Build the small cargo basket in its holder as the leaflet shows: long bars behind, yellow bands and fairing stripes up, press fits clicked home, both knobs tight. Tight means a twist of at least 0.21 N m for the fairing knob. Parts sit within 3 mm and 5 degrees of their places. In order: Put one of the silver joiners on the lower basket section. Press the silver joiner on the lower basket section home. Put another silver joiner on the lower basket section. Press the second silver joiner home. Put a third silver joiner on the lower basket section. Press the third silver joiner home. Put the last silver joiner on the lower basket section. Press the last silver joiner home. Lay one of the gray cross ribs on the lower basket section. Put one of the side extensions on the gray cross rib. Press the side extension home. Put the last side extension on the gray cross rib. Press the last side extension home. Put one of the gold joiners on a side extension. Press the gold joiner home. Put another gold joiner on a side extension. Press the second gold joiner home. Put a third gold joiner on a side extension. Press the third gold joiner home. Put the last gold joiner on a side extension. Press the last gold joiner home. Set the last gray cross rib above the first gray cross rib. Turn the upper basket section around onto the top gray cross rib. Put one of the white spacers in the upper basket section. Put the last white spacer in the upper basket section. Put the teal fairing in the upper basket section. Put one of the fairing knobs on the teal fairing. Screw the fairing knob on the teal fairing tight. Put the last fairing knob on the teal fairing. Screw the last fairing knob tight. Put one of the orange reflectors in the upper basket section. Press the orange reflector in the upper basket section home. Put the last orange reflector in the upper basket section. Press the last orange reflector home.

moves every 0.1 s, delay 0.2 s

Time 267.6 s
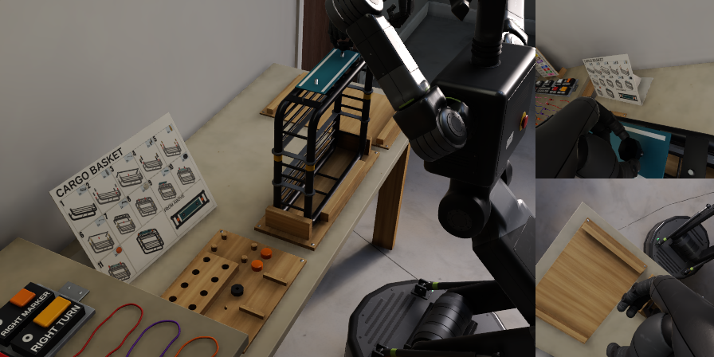C537 R592699717430561537554579471041t515519624i524575625m506575625r490540566l479539560e680675713 L555690648500600500596500529014t515474625i515434626m507455563r490457556l478458551e550637582

L499509499e500501501
L499507498
L500504498
hold
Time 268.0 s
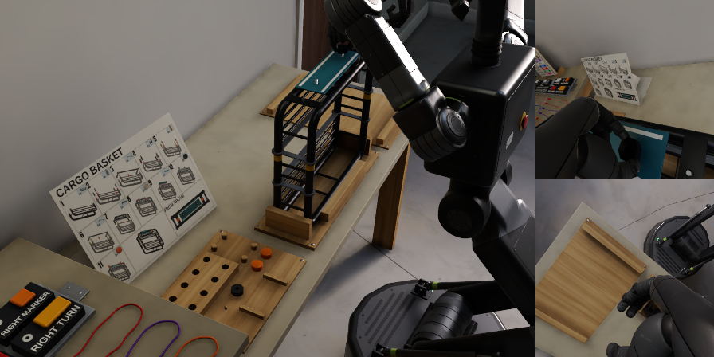C537 R592699717430561537554579471041t515519624i524575625m506575625r490540566l479539560e680675713 L555693648500600501596500529014t515474625i515434626m507455563r490457556l478458551e550638582

hold
L500500499500524500500e498491482
L501500499500549500500
L501500498500565500500e468503454
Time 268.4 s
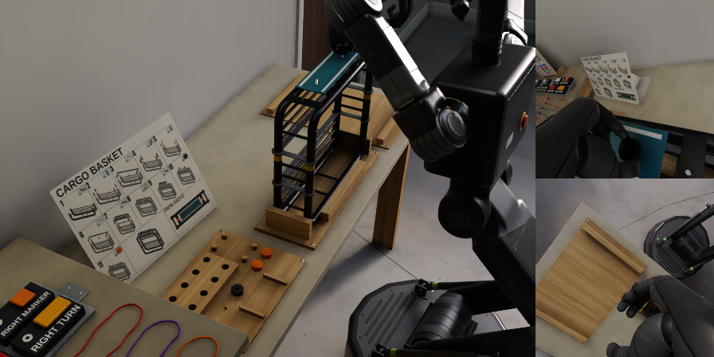C537 R592699717430561537554579471041t515519624i524575625m506575625r490540566l479539560e680675713 L555694648500600501598500520014t514473625i515434626m507455563r490457556l478458551e550637580

L501501499500567499500
L501500499500566499500e457528457
L502501499501566500500
L502500499501564500500
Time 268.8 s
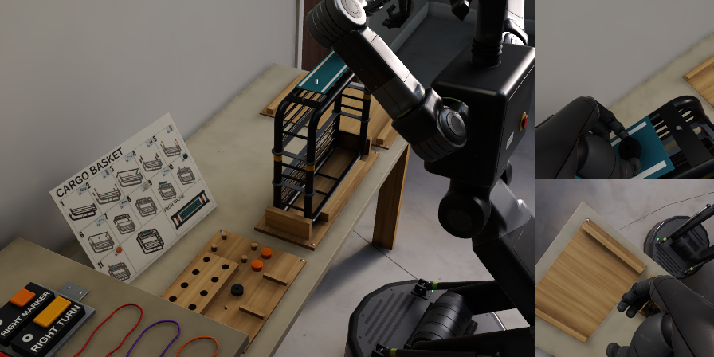C537 R592699717430561537554579471041t515519624i524575625m506575625r490540566l479539560e680675713 L555694648501600500578499437014t515473625i515433626m507455563r490457556l478458551e535642563

L502500498501560499500e469543478
L501500498500558499500
L502500498500557499500
L502501498500558499500
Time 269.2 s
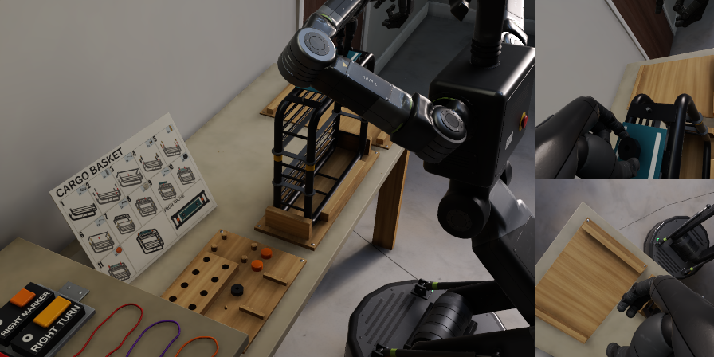C537 R592699717430561537554579471041t515519624i524575625m506575625r490540566l479539560e680675713 L555694648500600499506499400014t514473625i515433626m507455563r490457556l478458551e522658554

L501501497500559499500
L501500497500561499500e498532536
L501500497499563499500
L501500497499558499500e512514547
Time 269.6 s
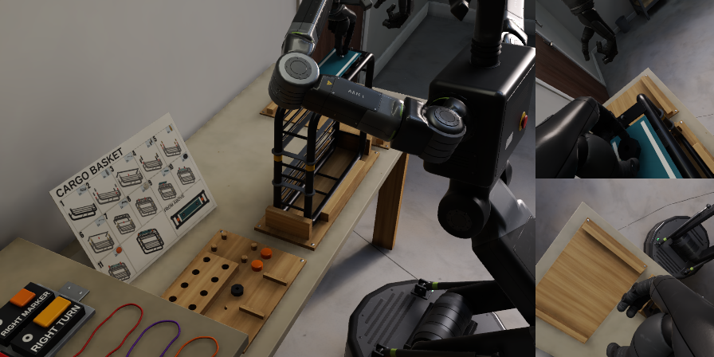C537 R592699717430561537554579471041t515519624i524575625m506575625r490540566l479539560e680675713 L555694648500600499433499426014t514473625i515433626m507455563r490457556l478458551e518673563

L502500497500537499500
L502500497500515499500
hold
hold
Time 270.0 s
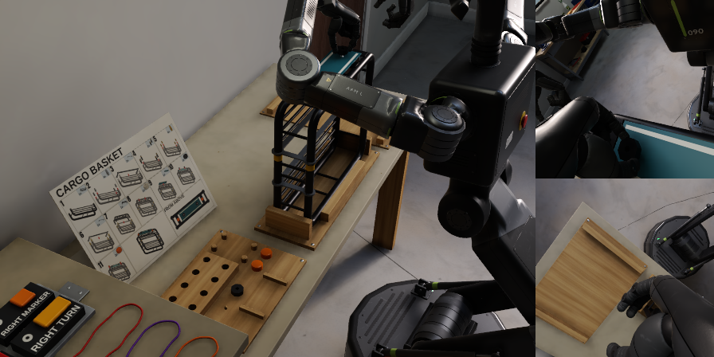C537 R592699717430561537554579471041t515519624i524575625m506575625r490540566l479539560e680675713 L555694648500600500405500470014t514474625i515434626m507455563r490457556l478458551e521677574

Lt502489497i502511497
Lt501495499i501505499
Lt501500500i500499500
Lt500501500
Lt500501500i500498500
Lt500502500i500498500
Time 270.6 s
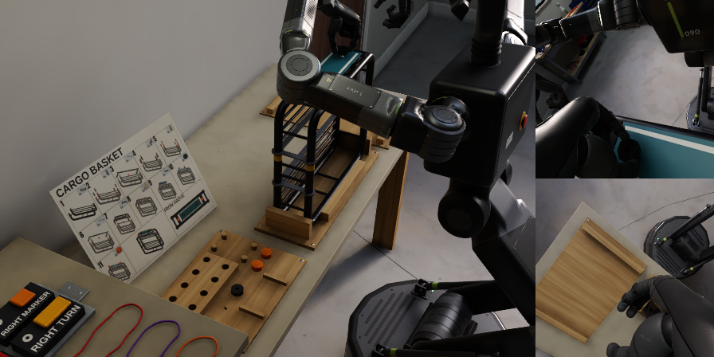C537 R592699717430561537554579471041t515519624i524575625m506575625r490540566l479539560e680675713 L555694648500600500404500471016t513475625i515433626m507455563r490457556l478458551e522677575

Lt500503500i500496500
Lt501504500i500496500m500501505r500502504l500502504
Lm500501506l500501503
Lt501501500m500500506r500502507l501502506
Lt501500500m500500506r500501504l501500503
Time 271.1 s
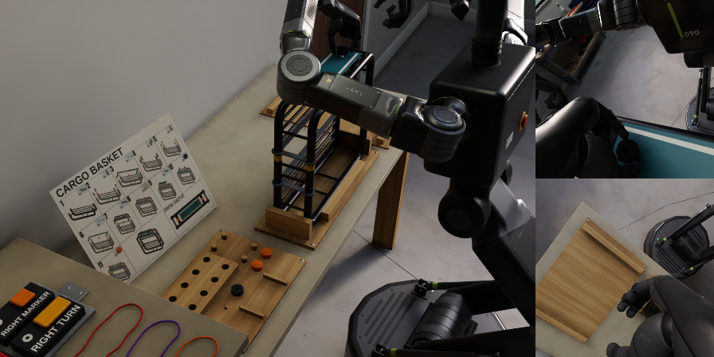C537 R592699717430561537554579471041t515519624i524575625m506575625r490540566l479539560e680675713 L555694648500600499404500471022t514479625i515428626m507456566r490458558l478459553e522677575

L500496499t501499500m500501505r500500504l500500503
L500491499r500500502l500500502
L500487499r500500502
L500486499501500500500m500500501r500500502
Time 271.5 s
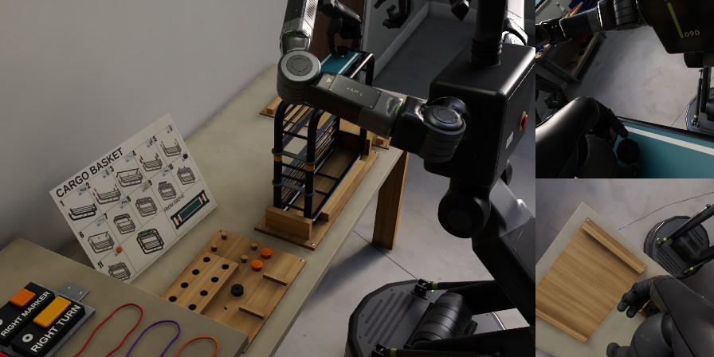C537 R592699717430561537554579471041t515519624i524575625m506575625r490540566l479539560e680675713 L555693648500600499404500471022t515479625i515427626m507457573r490459563l478460557e522676575

L500490499l501500501
Lr500501501
hold
L500499498l500501501
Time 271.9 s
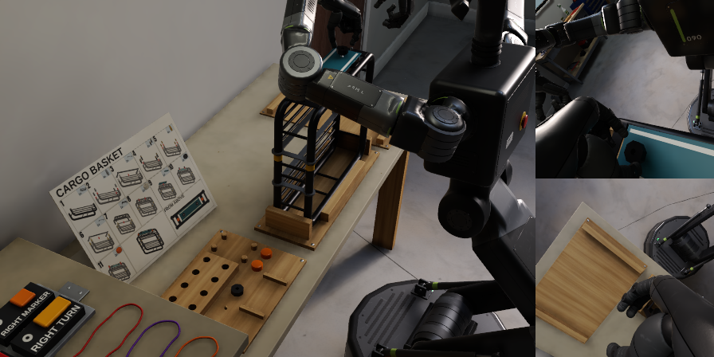C537 R592699717430561537554579471041t515519624i524575625m506575625r490540566l479539560e680675713 L555689648500600500404500471021t515479625i515427626m507457574r490459565l479460559e523675576

hold
L500499498500493501500t500495500i500505500
L500499499500470501500t500489500i500511500e492492475
L500499499500448501500t500487500i501513500
L500498497501438500500t501495499i501505499l500500499e492479451
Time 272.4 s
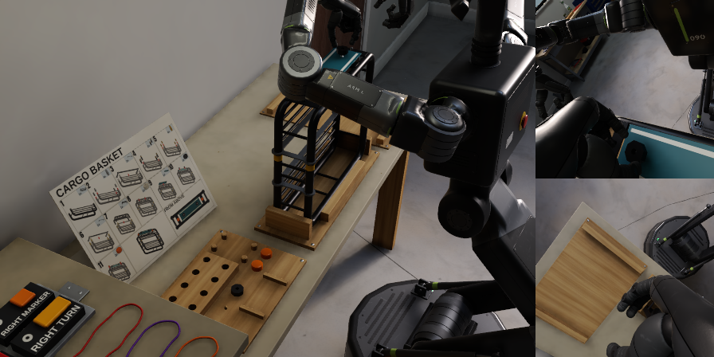C537 R592699717430561537554579471041t515519624i524575625m506575625r490540566l479539560e680675713 L555689648499600499410499456015t515474625i515432626m507457574r490460566l479461560e521674572

L501498497502438500500t500499500i500503500l501500500
L501499499502440500500t500500499i500502500e508463467
L501499500501441500500t500495499i501506499m500500499l500500499
L501499500501442500500t500497500i500502500m499500500l500499500
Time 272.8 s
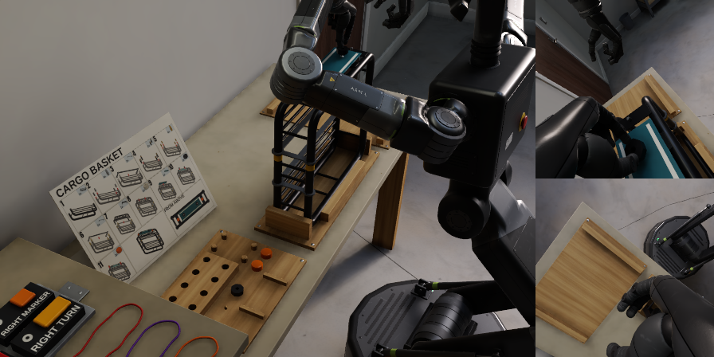C537 R592699717430561537554579471041t515519624i524575625m506575625r490540566l479539560e680675713 L555689648499600499472499404005t515468624i515439626m507457574r490460566l479461560e520663556

L501499499501443500500t500498500i500503499e527455502
L500498499501441500500t500501501i500499501m500500501l500500501
L500498498501438500500t500500501i500499500e541455525
L500498499500435500500
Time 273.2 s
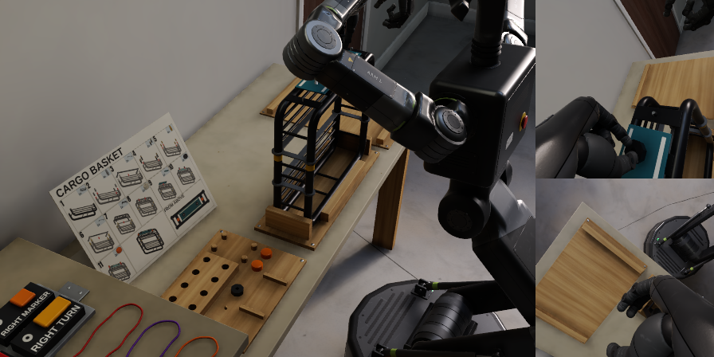C537 R592699717430561537554579471041t515519624i524575625m506575625r490540566l479539560e680675713 L555689648500600499547499412000t515465624i516443625m506457574r490460566l479461560e530646555

L500499499500433500500t500499500e549467544
L500499499500434501500
L500499498500434501500
L501502498499448500500e521508543
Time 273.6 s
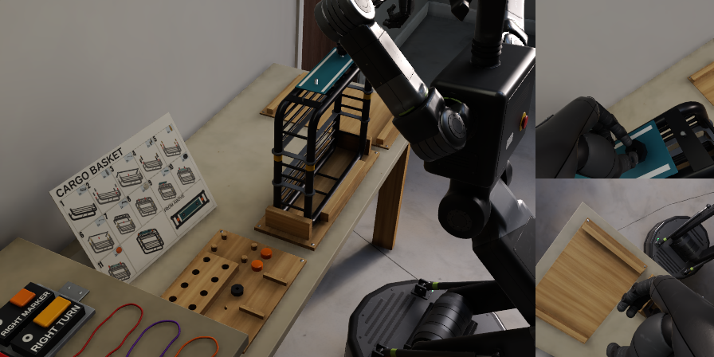C537 R592699717430561537554579471041t515519624i524575625m506575625r490540566l479539560e680675713 L555689648500600501598500482000t515465625i516442625m506457575r490460566l478461560e548633570

L501508498499471500500e502515528
L500511498499504499500e494506503
L499506498500536499500e487496477
L500506498499557499500e469505463
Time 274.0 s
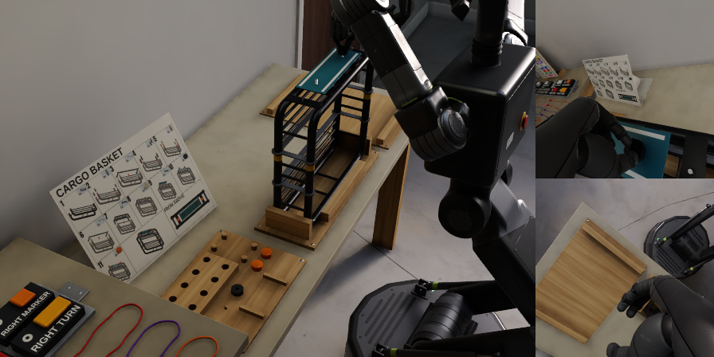C537 R592699717430561537554579471041t515519624i524575625m506575625r490540566l479539560e680675713 L555691648499600500597500525000t515465625i516442625m506457575r490460566l478461560e552635580

L501505499499566500500
L500506499499567499500i500499501
L500506499499567499500
L501506499499565499500e458542466
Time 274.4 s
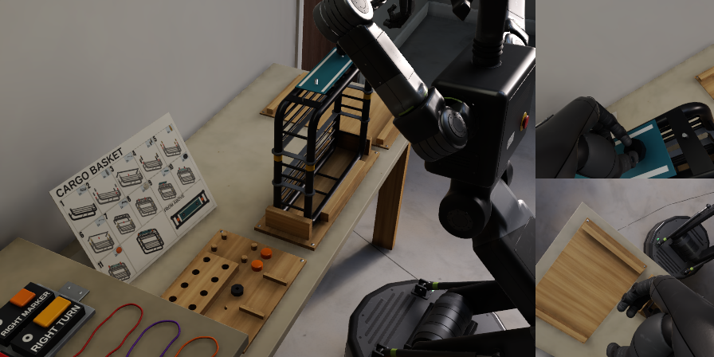C537 R592699717430561537554579471041t515519624i524575625m506575625r490540566l479539560e680675713 L555691648499600500590501456000t516465625i516442625m506457575r490460566l478461560e542637568

L501506499499563500500t499500499e465544475
L502506499499561500500e468551487
L501506499499561499500e469568508
L501506499499561499500e475569522
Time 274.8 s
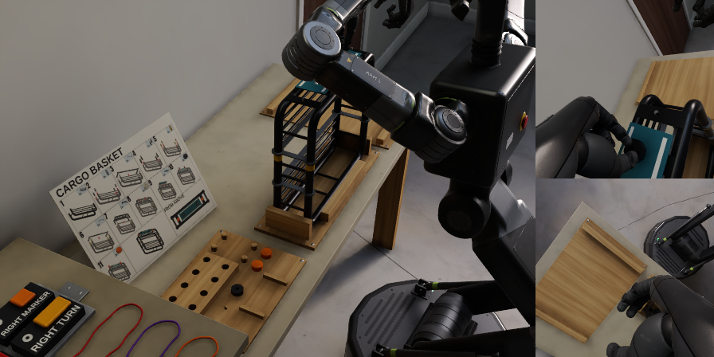C537 R592699717430561537554579471041t515519624i524575625m506575625r490540566l479539560e680675713 L555691648499600500526500403000t515464624i516442626m506457575r490460566l478461560e527651555

L500506499499562499500t500500501e488556531
L500506498499563500500i499497501e499537537
L501506498499565500500e507525543
L501505498499564499500e514515548
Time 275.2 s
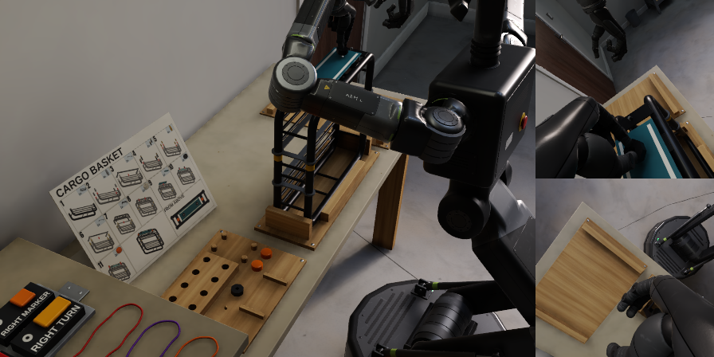C537 R592699717430561537554579471041t515519624i524575625m506575625r490540566l479539560e680675713 L555691648499600500439500420000t515465625i516443625m506457575r490460566l478461560e518677565

L501501498499545499500e513504535
L500495498500519499500i499495501
L500494497500484500500t500500499e496490486
L500495497500455501500i500497500e489486463
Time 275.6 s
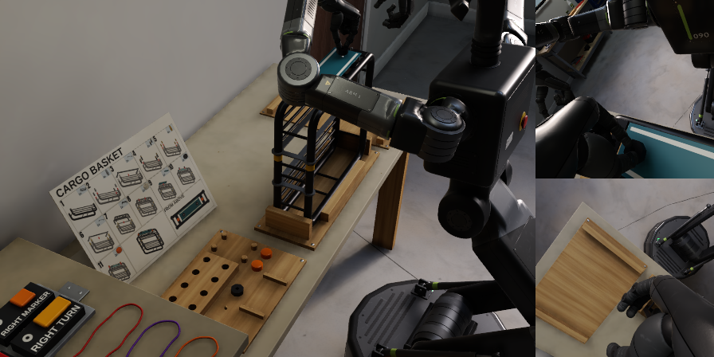C537 R592699717430562537554579471041t515519624i524575625m506575625r490540566l479539560e680676713 L555690648500600500405500469001t515465625i516442626m506457575r490460566l478461560e522679577

L500498497500440501500i500501500e488482451
L501499498501438500500i500502499
L501499500502438500500e502467464
L501498500502439500500e510457472
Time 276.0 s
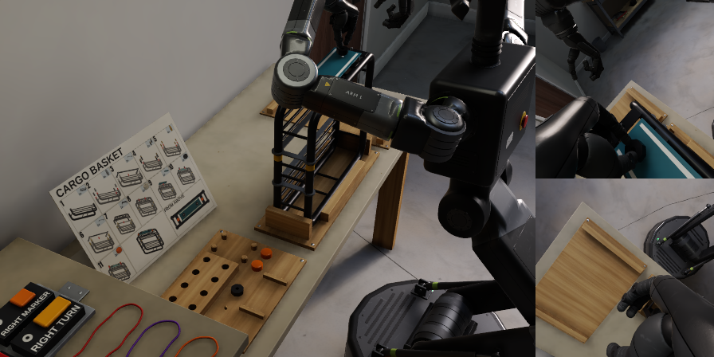C537 R592699717430561537554579471041t515519624i524575625m506575625r490540566l479539560e680675713 L555690647499600498447498415002t515465624i515440626m506457575r490460566l478461560e519672562

L501498499501440500500
L501498498501441500500
L501499499501440500500e529455514
L500499499501437500500
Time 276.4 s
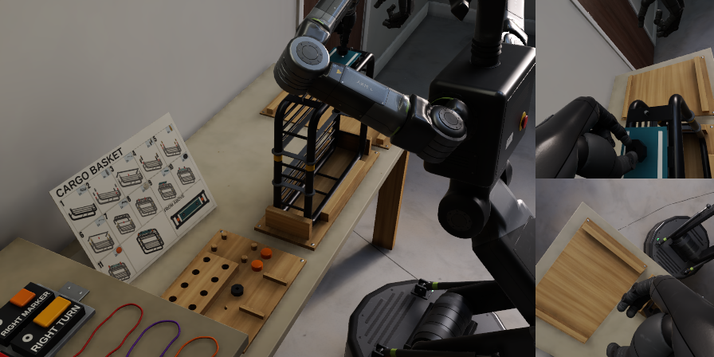C537 R592699717430561537554579471041t515519624i524575625m506575625r490540566l479539560e680675713 L555689648500600499527499404001t515465624i516442625m506457575r490460566l478461560e524655556

L500499499500434500500
L500498499500434501500e544467542
L500499499500434501500
L500499498500434501500e547481545
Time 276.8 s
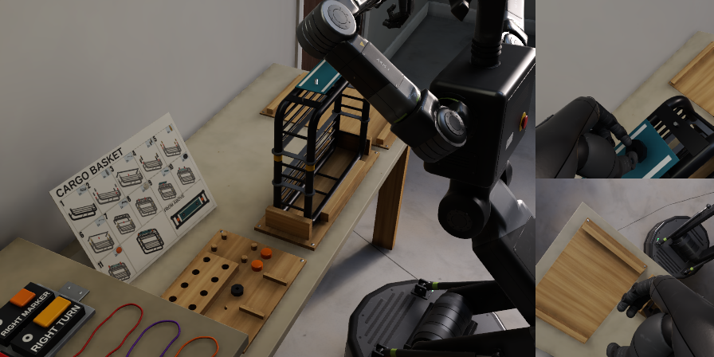C537 R592699717430561537554579471041t515519624i524575625m506575625r490540566l479539560e680675713 L555689648501600500591499458001t515465624i516442625m506457575r490460566l478461560e539640567

L501502498499446500500e532495540
L501507498499468500500e512506526
L500510498e497511513
L499507498
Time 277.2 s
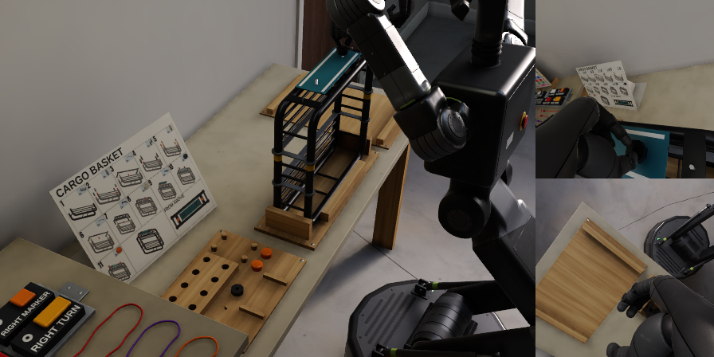C537 R592699717430561537554579471041t515519624i524575625m506575625r490540566l479539560e680675713 L555690648500600500597500525001t515465624i516441625m506457575r490460566l478461560e550636579

Lt500501500
Lt500496499i500502499m500500499l500500499
Lt501492498i501506498m500500497r500500497l501500497
L501505499500503499500t501489497i502508497
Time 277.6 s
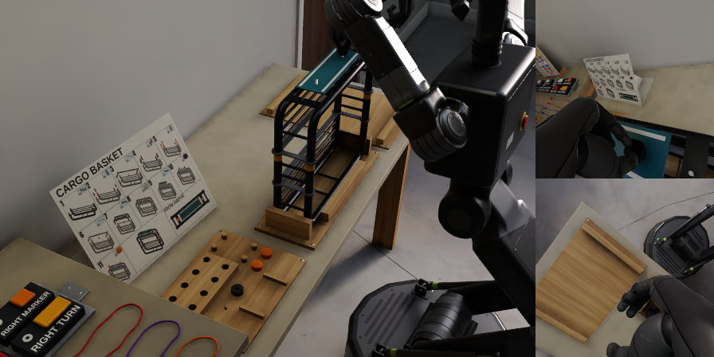C537 R592699717430561537554579471041t515519624i524575625m506575625r490540566l479539560e680675713 L555691648499600500596501530001t515466624i516443625m506457574r490460566l478461560e550638582

L500505499500523499500i501507498m500500497r500500497l501499497e497492484
L498504499499547500500i500503499m500500497r500500497l501499497e484494467
L497504497499562500500m500500497r500500497e467507459
L497504497499567500500m500500497r500500497l500500498e454524458
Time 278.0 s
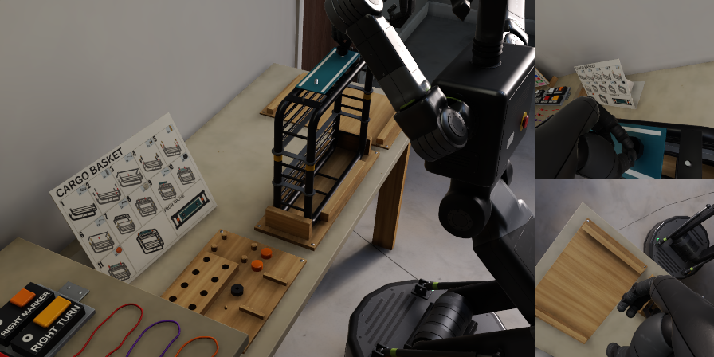C537 R593699717430561537554579471041t515519624i524575625m506575625r490540566l479539560e680675713 L556691648500600501599500512000t516461623i517449623m506456571r490460563l479460556e549637580

L498504497499568500500m500500497r500499497l500500498e452534459
L499504498500567500500t498496499m500500497l500500498e457540463
L500504499500564500500m500500497r500499498l500499498e462544469
L500504499500561500500t499497499m500500497r500499498l500499498e469544478
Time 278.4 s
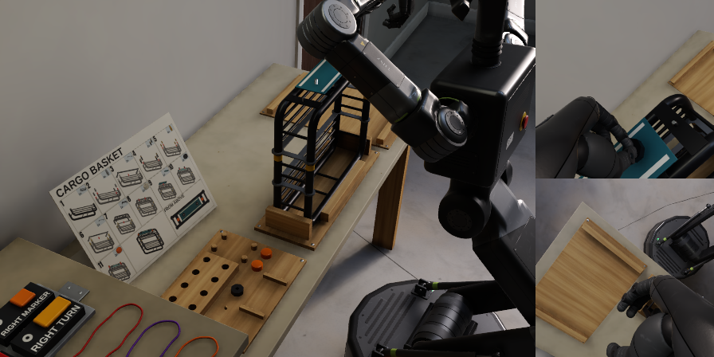C537 R592699717430561537554579471041t515519624i524575625m506575625r490540566l479539560e680675713 L555691648500600500564500423000t517459622i517448623m507456567r490460559l479460553e530647560

L501504499500560500500e473550493
L500504499500558500500t499498499i500503499m500499498r499499499l500499499e475563510
L500504498500559500500t499500500i500501500m500499499r499498500e482562522
L499504498500562500500t499499500i500502500m500499500e492549529
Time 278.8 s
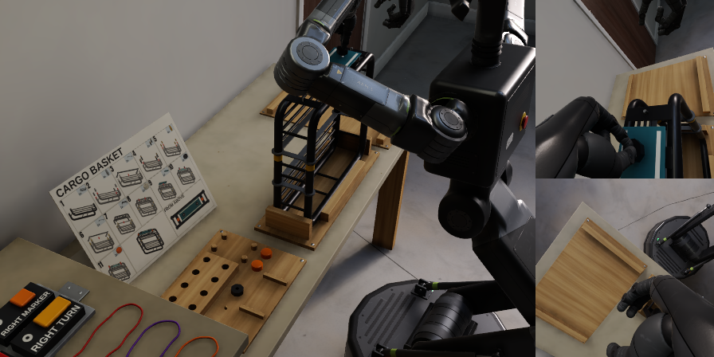C537 R592699717430561537554579471041t515519624i524575625m506575625r490540566l479539560e680675713 L555691648500600499490499401000t517459622i517448623m507456564r490459557l478459551e519666557

L499504498500564500500t499497499i500503499r500499500e502533538
L499504498500566500500e510521546
L500503498500559499500t499498500i500502500m500500499e514508542
L500497498500538499500i500501500m499500500
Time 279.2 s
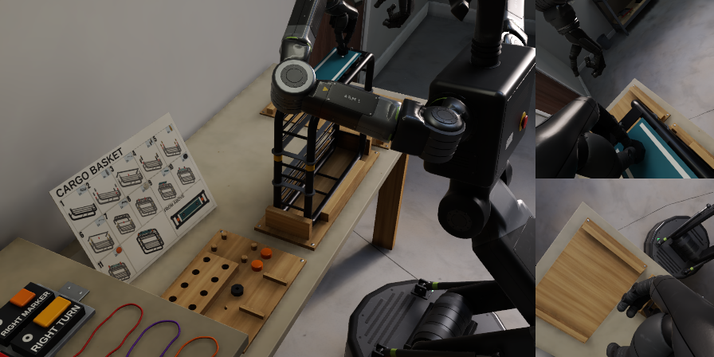C537 R592699717430561537554579471041t515519624i524575625m506575625r490540566l479539560e680675713 L555691648499600500426499433000t516459622i517447623m507455564r490457557l478458551e518678566

L500493498500508500500t499499500l500500501
L500493498501474500500t499500500i500499500m500501502r500500501e493490479
L500496497501449501500t499505501i499495501m500501507r500502506l501502506
L500498497501437500500t500505501m500501507r500502506
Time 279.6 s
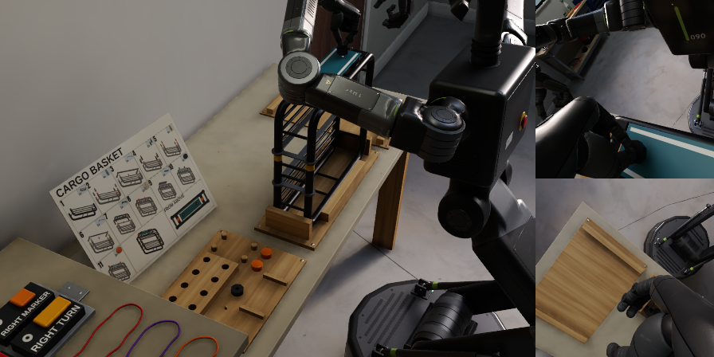C537 R592699717430561537554579471041t515519624i524575625m506575625r490540566l479539560e680675713 L555690648500600499410499457000t515460623i517447624m506455564r490457557l478458552e521678574

L501498498501436500500t500504501i499496501
L501498500501439500500m500500502r500500502e503467468
L501499500501440500500m500500502r500500502l500500502e512456479
L501499499501440500500m500500502r500500502
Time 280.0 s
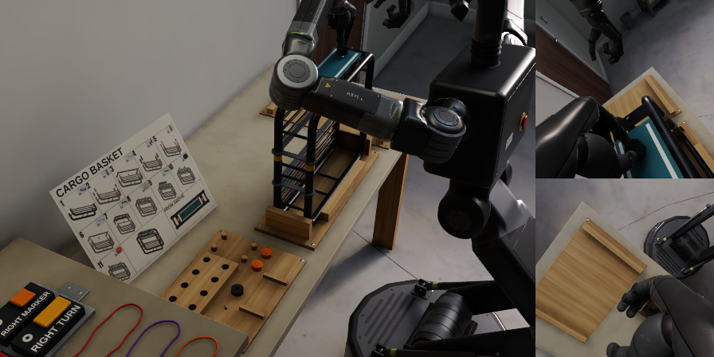C537 R592698717430561537554579471041t515519624i524575625m506575625r490540566l479539560e680675713 L555690648499600499463499407000t515464624i516442625m506456571r490459563l479460557e518672561

L501498498501440500500m500500502r500500502e525451502
L501498499501438500500m500500502l500500501
L500498499501435500500r500501501
L500499499500434501500e541462538
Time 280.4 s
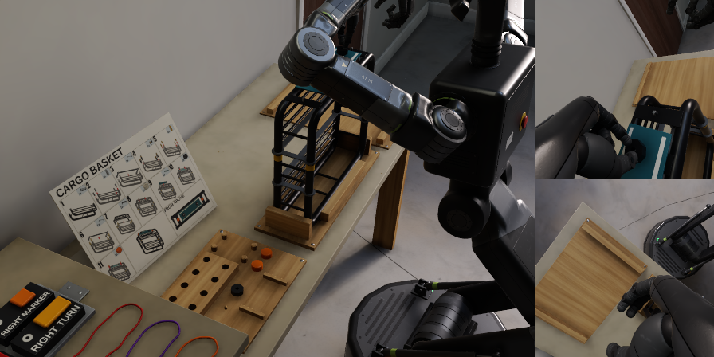C537 R592699717430561537554579471041t515519624i524575625m506575625r490540566l479539560e680675713 L555690648500600499551499414001t515465624i516441625m506456573r490459565l478460559e528650558

L500499499500434501500
L500499499500434501500e548474544
L500500499500434500500e547482544
L501503498500451500500e530495535
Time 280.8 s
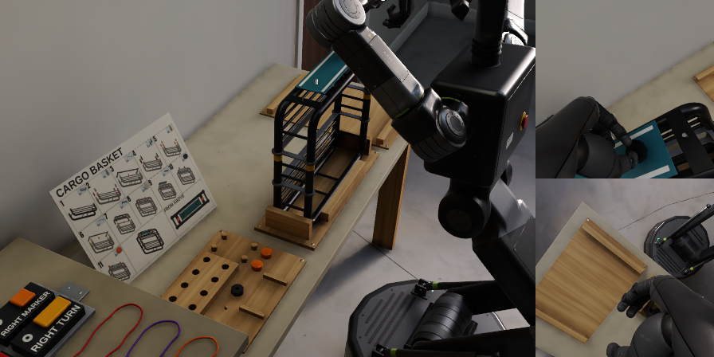C537 R592699717430561537554579471041t515519624i524575625m506575625r490540566l479539560e680675713 L555689648500600500597500475001t515465624i516441625m506456574r490460566l478460559e540640569

L501508498
L500509498499512499500e498498494
L499506498499541499500e489493472
L500506498499560499500e473501459
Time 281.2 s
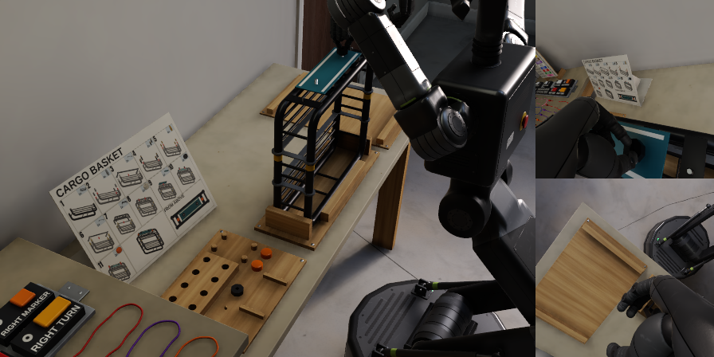C537 R592699717430561537554579471041t515519624i524575625m506575625r490540566l479539560e680675713 L555691648500600501597500522001t515465624i516442625m506456574r490460566l478460559e551636580

L500506498499567500500i500499501e460515455
L500506499499567500500e455527457
L500506499499567500500t498500500e454537461
L501506499499565499500e458543468
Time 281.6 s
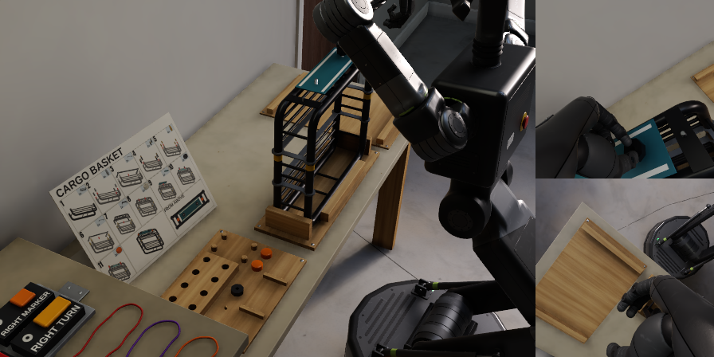C537 R592699717430561537554579471041t515519624i524575625m506575625r490540566l479539560e680675713 L555691648499600500582501443000t516465624i516442625m506456574r490460566l478460559e538639563

L501506499499562499500e463546476
L501506499499560499500e470547489
L501506499499559499500i500498501e475547499
L501506499500559499500
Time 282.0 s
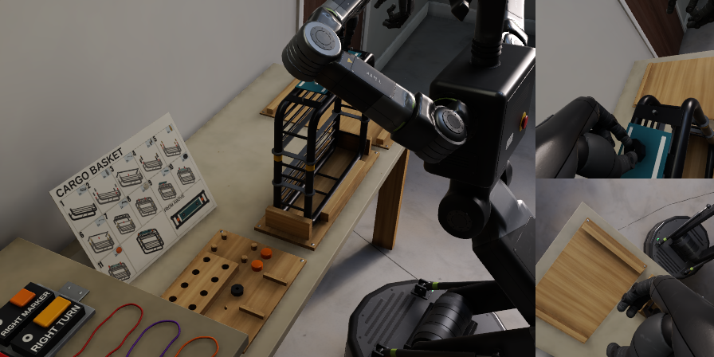C537 R592699717430561537554579471041t515519624i524575625m506575625r490540566l479539560e680675713 L555691648499600500513500401000t514465624i516443625m506456574r490460566l478460559e524655553

L500506498500559500500t501500500
L501506498499561500500
L501506498499564500500i499496501e503527546
L501506498499563499500e510519550
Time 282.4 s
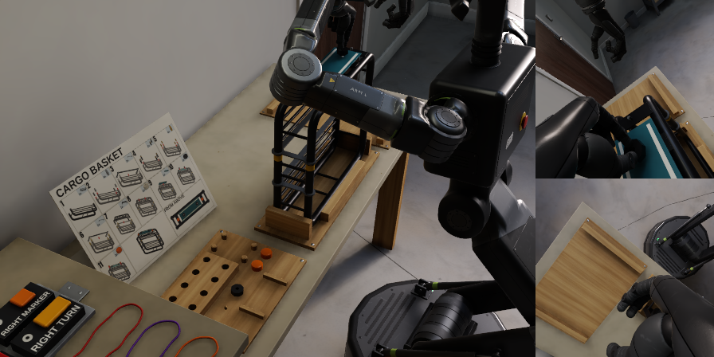C537 R592699717430561537554579471041t515519624i524575625m506575625r490540566l479539560e680675713 L555691648499600501447500415000t515465624i516443626m506456574r490460566l478460559e519667557

L500505498499542499500
hold
L500505497500504501500t499500500i499494501
hold
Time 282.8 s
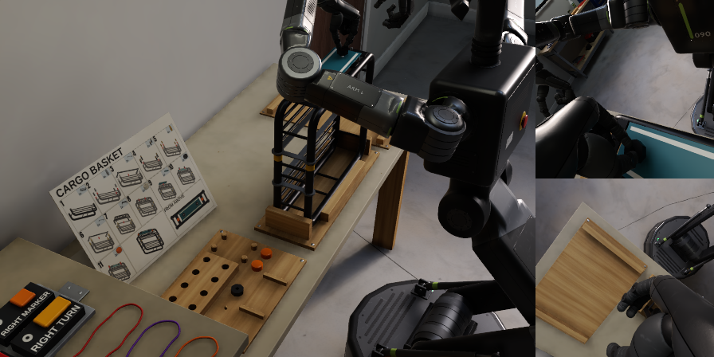C537 R592699717430561537554579471041t515519624i524575625m506575625r490540566l479539560e680675713 L555691648500600500406500467000t516465624i516444625m506456574r490460566l478460559e522675574

Li499494501
L500499499500500500500i499494501
hold
Li499494501
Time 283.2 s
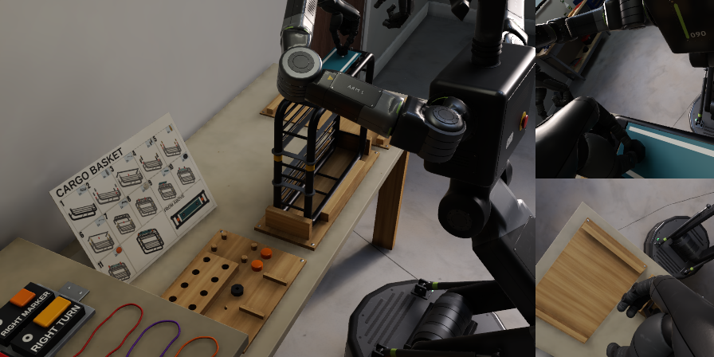C537 R592699717430561537554579471041t515519624i524575625m506575625r490540566l479539560e680675713 L555691648500600500405500467000t514464624i516442625m506456574r490460566l478460559e522675574

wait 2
L501496498i500498501
L501493498i500500501
L501493498i500503500
Li500504499
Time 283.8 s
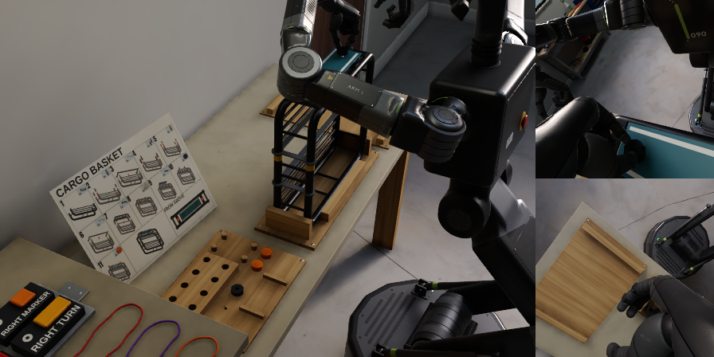C537 R592699717430561537554579471041t515519624i524575625m506575625r490540566l479539560e680675713 L555690648500600500405500467003t515465624i515437626m506456574r490460566l478460559e522674575

hold
hold
hold
L500500499500475500500
L500501498500451500500e489488458
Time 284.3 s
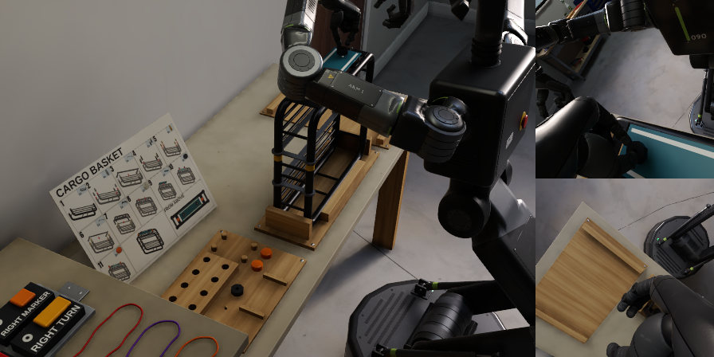C537 R592699717430561537554579471041t515519624i524575625m506575625r490540566l479539560e680675713 L555689648500600500405500468001t515465624i516441626m506456574r490460566l478460559e522674575

L500500497501439500500
L501499497501439500500
L502499498501441500500e507465468
L501499500501443500500
